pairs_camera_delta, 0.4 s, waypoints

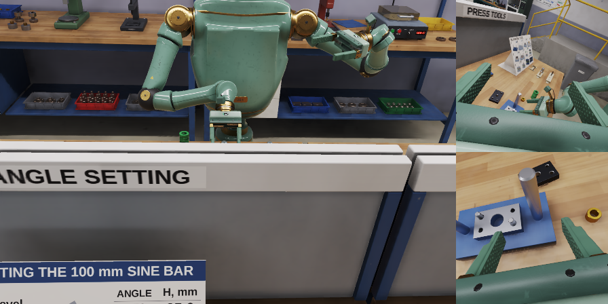R -8 -25 1402, 2 94 -33, -100 0 -7, 80. L 305 -322 1255, -92 24 -32, -39 -61 69, 110. Base. Camera 806, 4 -85 -53

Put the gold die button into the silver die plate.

R: position x=-106 y=+40 z=-20 rotation rx=+2.5 ry=-0.4 rz=-0.3 grip=-30 | L: position x=+0 y=+0 z=+0 | base forward=+0 left=+0 turn_left=+0.0
